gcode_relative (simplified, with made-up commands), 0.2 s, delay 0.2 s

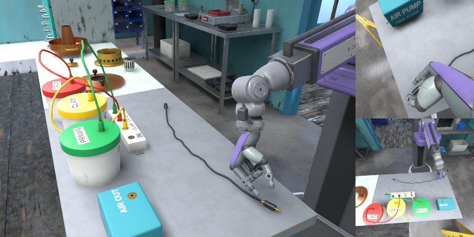R 618 66 68, -2 82 -57, 38 -52 -76, 11, tips 15 26 122, 15 69 123, 6 36 86, -9 31 78, -18 33 70. Base. Camera 1084 356 521, -53 -70 -47, -80 60 0

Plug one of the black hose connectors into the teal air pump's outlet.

G91 G1 X-4.5 Y1.2 Z-2.1 A-0.6 B-6.0 C5.6 S11.8
